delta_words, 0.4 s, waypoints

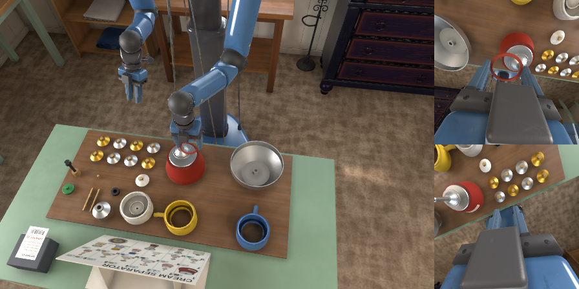R -356 907 816, -14 94 -32, -91 0 42, 28. L -136 940 618, 1 100 -1, -98 1 18, 69. Base. Camera 1197, -3 84 55, 100 4 0

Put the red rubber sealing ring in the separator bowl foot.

R right 0 L left 44 down 10 away 40 tipaway 0 close 9 B500500500
